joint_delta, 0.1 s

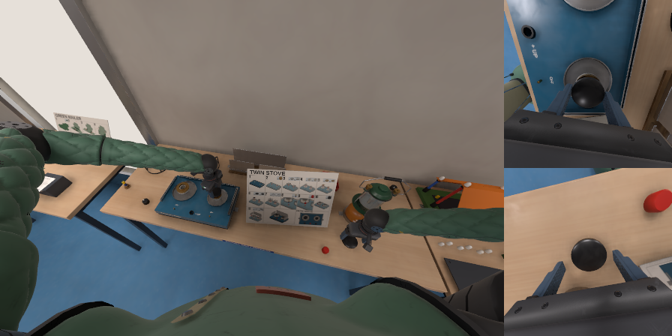R joints 79 83 -135 123 -131 47 -109, 377 -504 38, 0 0 -100, 24 97 0, 88. L joints 82 41 -118 111 70 -61 -42, 638 150 119, 0 -1 -100, 87 -49 0, 57. Torso joints 884. Base. Head -4 49. Camera 140 -9 860, 65 -4 -75, -7 -100 0

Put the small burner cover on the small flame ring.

R489496508496498497503500 L500500500500500500500490 B500500500
